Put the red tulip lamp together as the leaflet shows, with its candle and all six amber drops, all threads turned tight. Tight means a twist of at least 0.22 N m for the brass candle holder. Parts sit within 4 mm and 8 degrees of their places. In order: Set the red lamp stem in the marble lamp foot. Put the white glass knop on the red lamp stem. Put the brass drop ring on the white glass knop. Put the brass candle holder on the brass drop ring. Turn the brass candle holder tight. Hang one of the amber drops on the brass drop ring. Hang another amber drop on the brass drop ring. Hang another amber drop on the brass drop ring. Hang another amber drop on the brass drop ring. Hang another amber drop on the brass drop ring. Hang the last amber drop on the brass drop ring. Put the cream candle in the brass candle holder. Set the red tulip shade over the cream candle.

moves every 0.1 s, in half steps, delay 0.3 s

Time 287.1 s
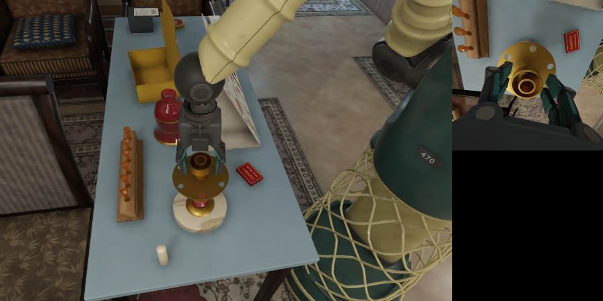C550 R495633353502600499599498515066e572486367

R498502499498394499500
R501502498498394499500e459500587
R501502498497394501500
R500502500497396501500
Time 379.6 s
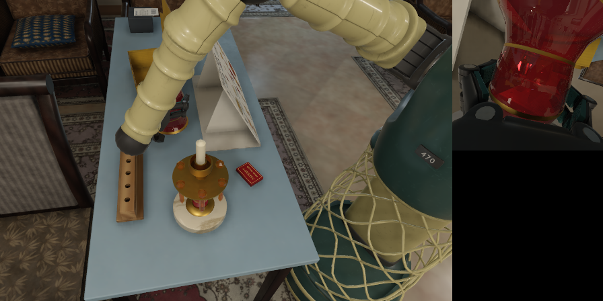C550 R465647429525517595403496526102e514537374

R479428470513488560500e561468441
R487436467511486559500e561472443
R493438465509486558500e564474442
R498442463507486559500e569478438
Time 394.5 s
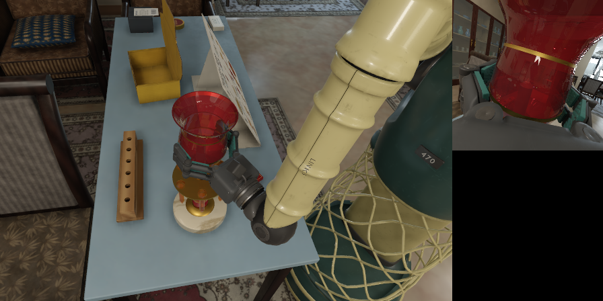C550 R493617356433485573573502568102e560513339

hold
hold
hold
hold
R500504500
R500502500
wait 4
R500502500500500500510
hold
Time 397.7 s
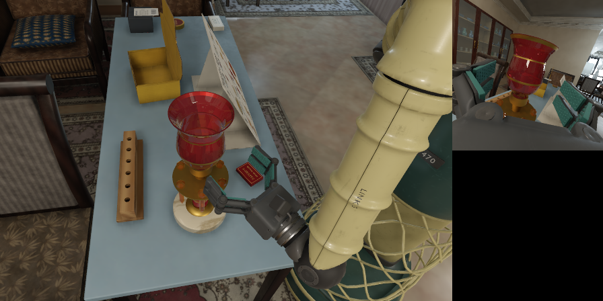C550 R511615337433485573573502568112e565513335

hold
hold
hold
hold
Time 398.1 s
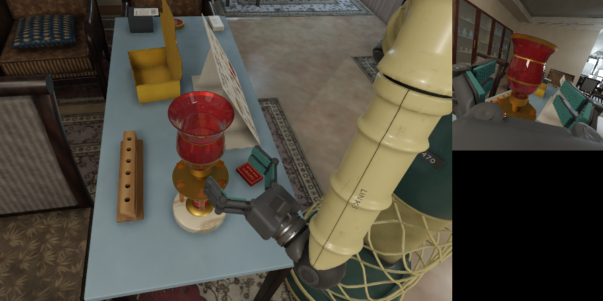C550 R511615337433485573573502568112e566513335

hold
hold
hold
hold
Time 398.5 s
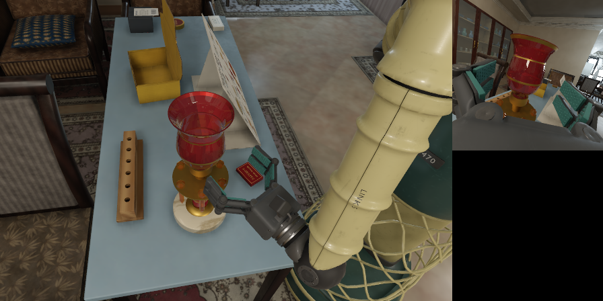C550 R511615337433485573573502568112e566513335

done
